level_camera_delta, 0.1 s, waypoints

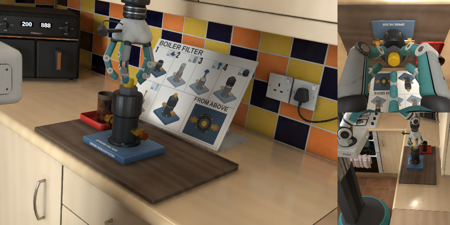R -78 254 1088, -1 100 0, 15 0 99, 55, tips 0 -36 147, 34 -11 146, 21 29 146, -21 28 146, -33 -11 146. Base. Camera 477, 3 30 95, 99 -11 0

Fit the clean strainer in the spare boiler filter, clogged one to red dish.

R497462497500501499520t500489500i511496500m507509500r493509500l489497500 B500500500
